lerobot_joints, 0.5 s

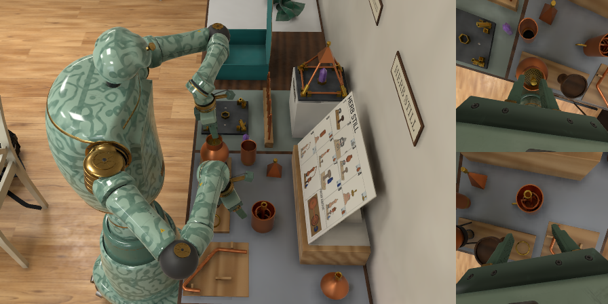R joints 85 52 -94 133 -148 88 35, 405 -155 163, 33 16 -93, 42 -91 -1, 78. L joints 90 34 -86 139 -144 121 67, 325 112 216, 18 2 -98, 9 -100 -1, 30. Torso joints 367. Base. Camera 402 -1010 1400, -2 65 -76, 100 2 -1
{"right_j1.pos": 84.8, "right_j2.pos": 51.5, "right_j3.pos": -93.6, "right_j4.pos": 132.8, "right_j5.pos": -147.6, "right_j6.pos": 88.3, "right_j7.pos": 34.7, "right_grip.pos": 70, "left_j1.pos": 89.8, "left_j2.pos": 34.3, "left_j3.pos": -85.8, "left_j4.pos": 138.7, "left_j5.pos": -144.2, "left_j6.pos": 121.3, "left_j7.pos": 66.7, "left_grip.pos": 28, "t1.pos": 367.1, "forward.pos": 0.0, "left.pos": 0.0, "turn_left.pos": 0.0}

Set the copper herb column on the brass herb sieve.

{"right_j1.pos": 85.8, "right_j2.pos": 30.4, "right_j3.pos": -93.4, "right_j4.pos": 121.4, "right_j5.pos": -145.7, "right_j6.pos": 91.5, "right_j7.pos": 31.9, "right_grip.pos": 79, "left_j1.pos": 92.4, "left_j2.pos": 54.8, "left_j3.pos": -84.9, "left_j4.pos": 134.6, "left_j5.pos": -142.0, "left_j6.pos": 112.2, "left_j7.pos": 48.2, "left_grip.pos": 28, "t1.pos": 367.1, "forward.pos": -0.1, "left.pos": 0.0, "turn_left.pos": 0.0}
